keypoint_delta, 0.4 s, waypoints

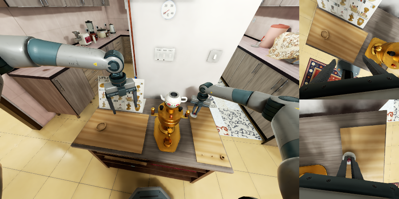R 377 664 543, 0 100 0, 93 0 -37, 15. L -134 415 376, 0 100 0, 91 0 42, 108. Camera 1522, 0 68 73, 100 0 0

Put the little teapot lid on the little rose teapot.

R471338487515499495487499506 L500500499
